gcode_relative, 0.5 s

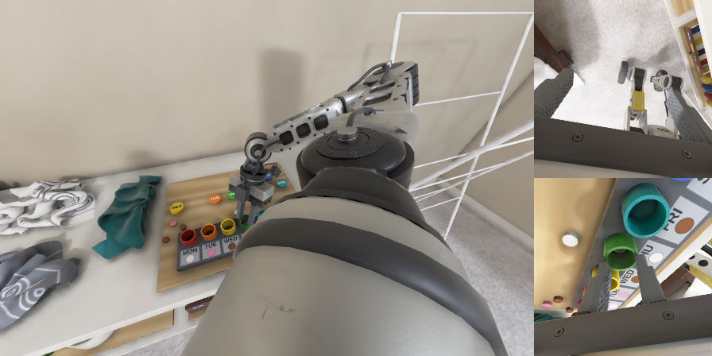R 249 -320 65, 7 34 -94, -98 19 0, 30. L 362 269 305, 0 0 -100, 0 -100 0, 110. Base. Head -66 43. Camera 74 -76 492, 30 -67 -68, -91 -41 0

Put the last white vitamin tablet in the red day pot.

T1 G91 G1 X29.0 Y-17.1 Z14.3 A-4.2 B0.6 C12.8 S29.7
